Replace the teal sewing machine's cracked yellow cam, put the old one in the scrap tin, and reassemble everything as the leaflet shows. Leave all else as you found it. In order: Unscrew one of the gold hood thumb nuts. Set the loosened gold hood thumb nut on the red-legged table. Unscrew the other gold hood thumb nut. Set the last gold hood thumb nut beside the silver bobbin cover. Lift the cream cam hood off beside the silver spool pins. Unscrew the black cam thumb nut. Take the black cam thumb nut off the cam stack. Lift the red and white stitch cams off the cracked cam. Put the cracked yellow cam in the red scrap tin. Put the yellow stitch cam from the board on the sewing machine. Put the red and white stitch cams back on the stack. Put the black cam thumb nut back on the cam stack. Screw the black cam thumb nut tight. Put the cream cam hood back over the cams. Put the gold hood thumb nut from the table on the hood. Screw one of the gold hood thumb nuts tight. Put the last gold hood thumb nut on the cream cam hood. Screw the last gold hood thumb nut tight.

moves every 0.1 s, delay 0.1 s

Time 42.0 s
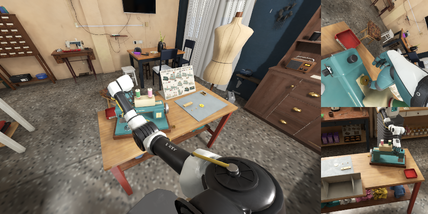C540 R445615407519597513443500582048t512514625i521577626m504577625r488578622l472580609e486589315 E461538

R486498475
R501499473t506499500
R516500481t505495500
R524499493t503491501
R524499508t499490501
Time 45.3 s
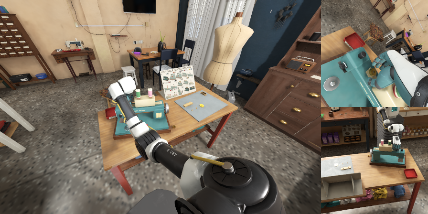C540 R449613396512599508443500582035t515523624i521572625m504574625r488572622l472574609e491601310 E461538

Rt500509500i500490500m500488500r500494500l501494500
R500499498t500505499i500497499m500499499r500495499l500496500
Rt501512496i500495497m500499498l500498500
Rt502519493i499492496m500497497r500498500
Rm500495498
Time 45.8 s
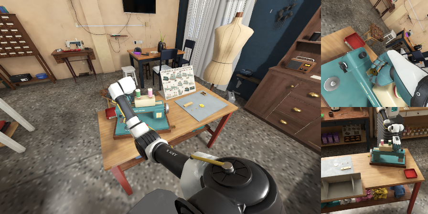C540 R449614395512599508443500582017t516532624i521562624m504565625r488561621l472563609e491601310 E461538

R500496499i499491498m500494499r500499500l500499500
R500491499t500516495
R500485500t500515495i500490497
R500480499t499516495i500488497m501493498r500498500l500498500
R500480499t499514496i500489497
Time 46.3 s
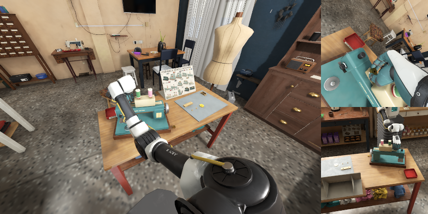C540 R449610396512599508443500582015t517533623i521563625m504565625r488560621l472562609e490599311 E461538

R499486498t499510498i500492498m501494498
R499493498t499510497
R500498498499500500500t499511497m500495498
hold
hold
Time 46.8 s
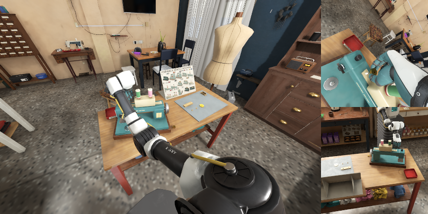C540 R449606395512599508443500582016t515532624i521562625m504565626r488558621l472560609e490597312 E461538

R499494481500503500500
R498492462501506500500
R499494448501508500500t501513496
R502500446500510500500t501515495i499492497m500494497
R507518457499512500500t501517494i499491497m500493497
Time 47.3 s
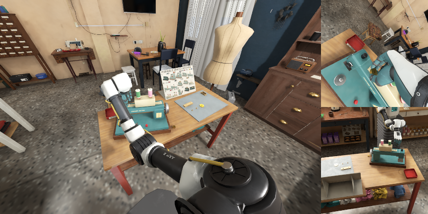C540 R448605383512599508449499586016t515532624i521561625m504565626r488558621l472560609e486603303 E461538

R512536472499514500500t501518494
R516548488500513499500t501519494i500489497m501492498r500499500l500499500
R517551497500511499500t500512497i500492498m501493498
R518552501500510499500
R518551502500510500500t500512496
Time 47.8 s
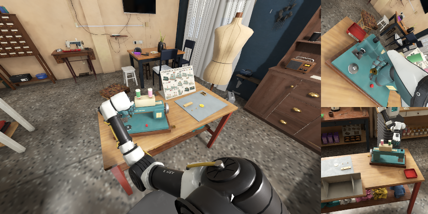C540 R455625372513599504470500595015t515532624i522561625m504565626r488557621l472559609e491618287 E461538

R515545501500510500500i499493498
R512537500500508500500
R507527500500505500500
R504518499
R502512499
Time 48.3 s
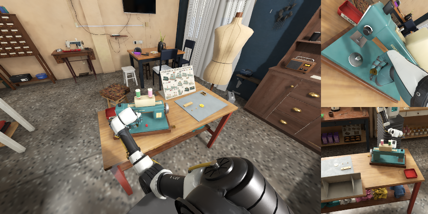C540 R461646373514599502483500599015t515532624i521561625m504564626r488557621l472559609e498623283 E461538

R501510499
R501506499
hold
Rt501515495i499492497
Rt501517494i499491497m501492497
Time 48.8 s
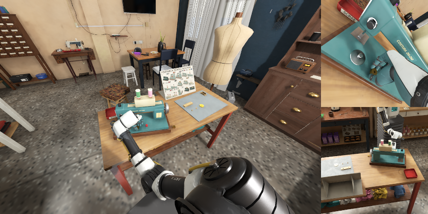C540 R462649373513599502483500599015t515532624i521561625m504564626r488557621l472559609e500624283 E461538

Rt502519493i499490496
Rt501510497i500495498m500496498
Rt500499500i501500500m499500500
Rt500497500i500502500m500502500r500502500l500502500
Rt500496500i500504500m500504500r500505500l500505500
Rt500496500i500506500m500505500r500506500l500506500
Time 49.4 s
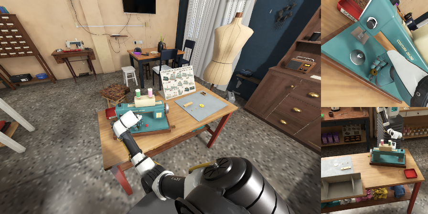C540 R462649373513599502483500599019t515529624i521562625m504566626r488558621l472560609e500624283 E461538

Ri500505501m500503500r500504500l500504500
Ri500505501
Ri500505501
R502490499t500489500i500519501m500510500r500512500l500515501
R506473498500500501500t500477500i500534499m500520500r500527500l499524500
R516458497500500504500t500476500i500529499m500521500r500525501l499524499
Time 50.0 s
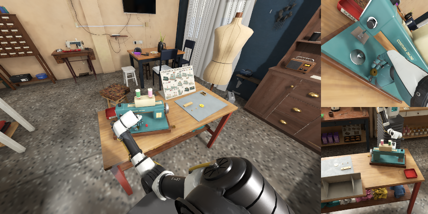C540 R463647373514599502483500599039t515521624i521576626m504575626r488570622l472573610e500624283 E461538

R528454494499500508500i500512499m500515499r500517500l501513498
R537455493498500510500i500499501r500508499
R540454493498500511500i500496501r500504499l501503499
R539454494498500511500l500503499
R539453494498500511500
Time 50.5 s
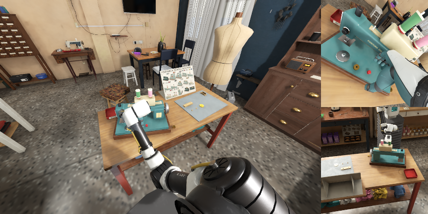C540 R478625370498600501483499599078t515500624i521594626m504594625r487593621l472593608e515626293 E461538

R535452497497500510500
R530453502497500509500
R524452508498500510500
R518449515498500511500
R513447520497500512500
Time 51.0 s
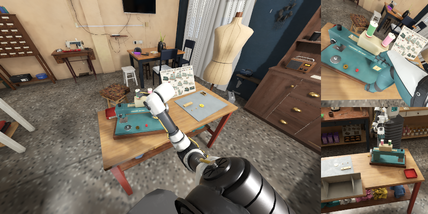C540 R493602372480598497483499599078t515500624i521593626m504594625r487594621l472595607e548612314 E461538

R510446524497500513500
R508445526498500513500
R506445527498501512500
R506446528498501512500
R506449529498500513500
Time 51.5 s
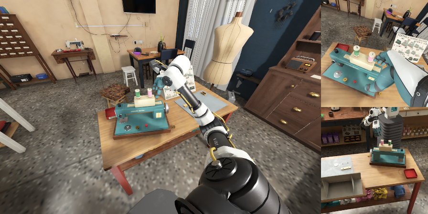C540 R497575385461592493483500599078t515500624i521593626m504594625r487594621l472595607e561589328 E461538

R505460530498500514500
R499489528498501516500
R493520523498501516500
R490543516498501514500
R489553510499501512500
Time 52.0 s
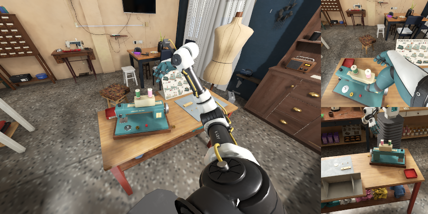C540 R497567397441580489483501599078t515500624i521593626m504594625r487594621l472595607e563584329 E461538

R487558507499500512500
R487556506499500511500
R486549504499501509500
R484541502499501507500
R480531498
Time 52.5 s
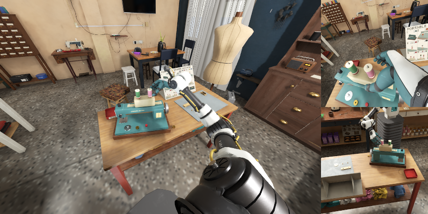C540 R489596402426566488484500599078t515500624i521593626m504594625r487594621l472595607e567597319 E461538

R477524496
R475520494
R478516495
R487508496
R496502498
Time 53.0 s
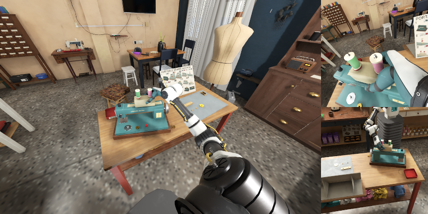C540 R479607401424564487484500599078t515500624i521593626m504594625r487594621l472595607e557607317 E461538

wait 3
Rl501500500
hold
R499497498
hold
hold
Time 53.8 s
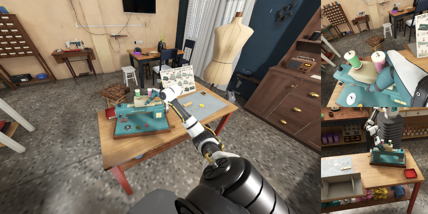C540 R478608401424564488484500599078t515500624i521593626m504594625r487594621l473595607e555608316 E461538

R498499498500499500500t500504501i500498500m500497501r500497500
R498499497t500506501i500496500m500494501r500494500
Rt500505500i500496500m500495500
Ri500496500m500495500r500495500
R499498498t500502500i500496500m500495500r500495500
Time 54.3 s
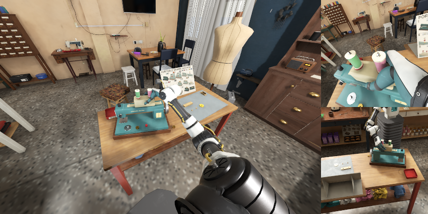C540 R477608401424564487483500599067t515506625i521589626m504588625r488588621l473596607e555608316 E461538

Rt500504500i500496500m500495500r500495500
Rt500504500i500496500m500495500r500495500
Ri500496500m500495500r500495500
Rt500503500i500495500m500495500r500495500
Rt500504500i500495500m500499500r500500501
Rt500504500i500495500m500501500r500501500
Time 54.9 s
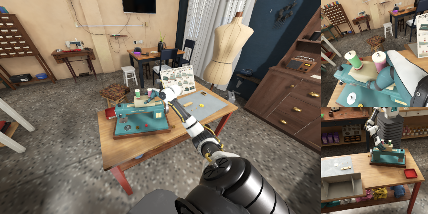C540 R477608401424564487483500599056t515510625i521582626m504581626r488581622l473596607e555608316 E461538

Rt500506500i500497500m500497500r500499500
Rt501522497i500489498m500492498r500497499
Rt503537491i500480496m500487497r500495499l500498501
Rt504542488i499477496m501486497r500494499l500497501
R500496498t504542487i499476495m501485496
R500490498
R500483498m500484496l500493502
R500476498r501494500
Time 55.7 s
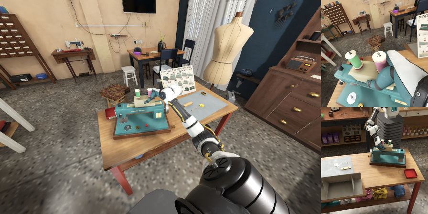C540 R477607401425564487483500598051t515514624i521580625m504580625r487581621l472593608e555607317 E461538

R500471498
R499468498t504542487i500475495l501499500
R500469498t502542487r500494499l501501500
R500479499
R500490499
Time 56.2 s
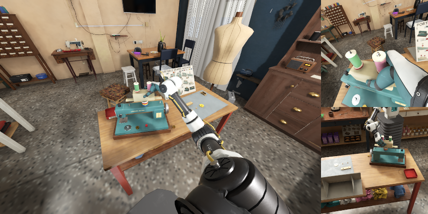C540 R477595401424564487483500599051t517513625i521580625m503580625r488580622l473588609e555603320 E461538

hold
Rt501543487l500501500
hold
R509491500500502500500
R524479504500505500500
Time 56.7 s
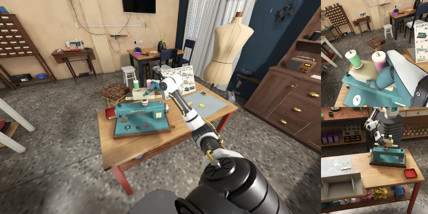C540 R478592401424564487484500599051t517513625i521580625m503579625r487579621l472591609e556601321 E461538

R539476510501508500500t500543487i499476495m501486497l501500500
R548485515501511500500
R547499517500513500500
R539509517500515500500
R535518518501516500500l501501500
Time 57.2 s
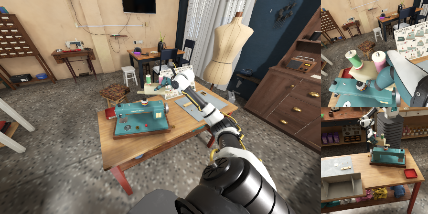C540 R499588410423564503504500600051t517513625i520580625m503579625r487579621l473591608e576589319 E461538

R537524521501515499500
R541528523501514499500
R544529524500514500500t499543487
R543529523500514500500
R542529523501515500500
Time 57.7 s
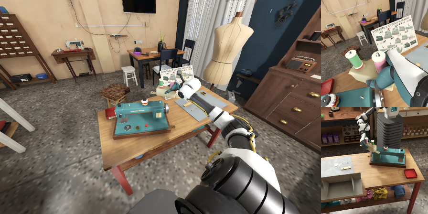C540 R521603423427565523529499596051t516513625i520579625m503579625r487579621l473592608e583588315 E461538

R538535518501516499500
R533542512501516499500
R525548503501515500500
R516552495501513500500
R509555488501513500500
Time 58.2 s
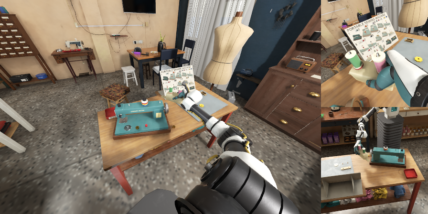C540 R537626429436565541552498585051t516513625i520579625m503579625r487579621l473592608e578599309 E461538

R505556485500513500500
R503550485500512500500t498543487i501477495r501495500l500501500
R502542487501511500500
R501531490501509500500
R500520494l500502499
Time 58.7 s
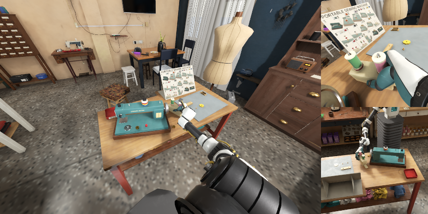C540 R539651423445564554568497573051t513513625i522579625m504580626r488580622l473594608e569614301 E461538

R501513497
R501511498t502543487l500497501
R500508498l500495502
hold
hold
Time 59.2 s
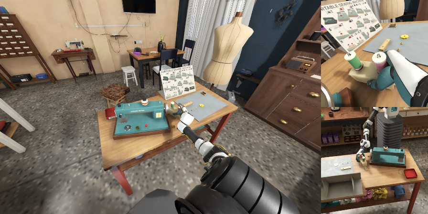C540 R539657423446564554569497572051t513513625i522579625m504580626r488580622l472592608e566616301 E461538

Rt503543487l500499500
hold
R500499499t501533492i499483497m500489498r500495499
Rt500512499i500494500m500496500r500498500l500501500
Rt500499500i500501500m500501500r500501500l500500501
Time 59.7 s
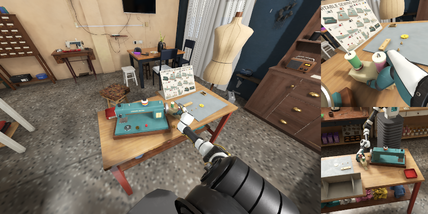C540 R539657423446564554569497572052t514513625i521579625m504580626r488580622l472591608e566616301 E461538

Rt499497500i500503500m500503500r500503500l501501500
Rt499496500i500505500m500505500r500506500l500504498
R499498499t499488499i500514500m500512500r500512500l501509496
Rt500490499i500509500m500508499r500508500l500509496
Rt501495499i500504499l499509496
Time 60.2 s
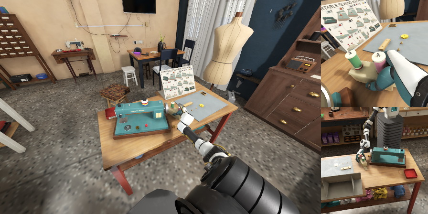C540 R539657423446564554569497572075t514501624i522592626m504590626r488591622l473598605e566616301 E461538

R501496497t501502500l499501500
R510486489i499499500l500496502
R518474481500500499500t500508500i499493500m500494500r500495500
R517463482499498497500t500513500i500487500m500488500r500489500l500491504
R508456488498494495500t500513500m500488500r500489500l500491503
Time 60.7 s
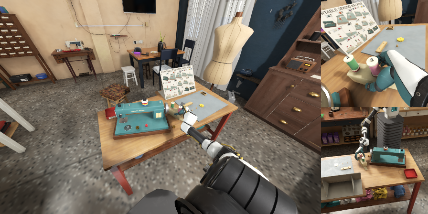C540 R545649417447565554569496572061t515508624i521584625m504585625r488586622l472596607e580609298 E461538

R496449498497490491500t501511500i500495500m500498500l500486502
R487446506496488488500t500502500i500498500m500497500r500496500l500495501
R483443510495487487500t500508500i500494500m500497500l500493500
R482443510495487487500t501521496i500487498m500491499
R480443509496487487500t500505500i500497500m500499500
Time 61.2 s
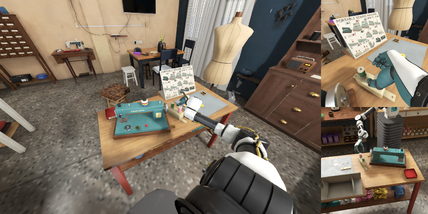C540 R540623419451578539552490585035t515524624i521572625m504576625r488578622l472581609e589588308 E461538

R476446507496487487500t500492501i500505501
R470456502495487487500t499486502
R463467496495486486500
R456479491496486486500
R452488487496486486500
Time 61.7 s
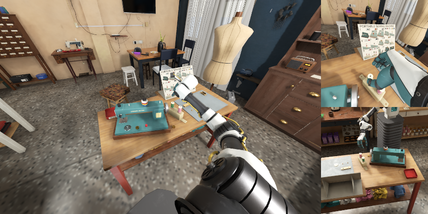C540 R527604420462590523530488595045t515517624i521577626m504577625r488578622l472580609e576593317 E461538

R448493483496487486500
R446495482496487487500
R444496481495487487500
R445497481495487487500
R444496480496487487500
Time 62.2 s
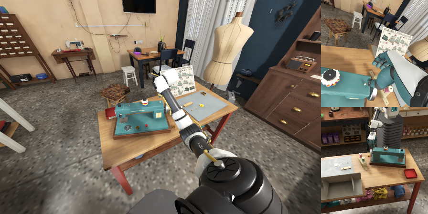C540 R500602411481598509505492600046t515516624i521577626m504577625r488578622l472580609e540604323 E461538

R445496480496487487500
R453497483496488488500
R464500487497490490500
R478508493
R489515497500498498500
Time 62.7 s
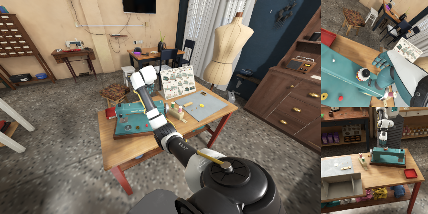C540 R477603403500600500484500599046t515516624i521577626m504577625r488578622l472580609e508601320 E461538

R496513499
hold
hold
hold
R491498497
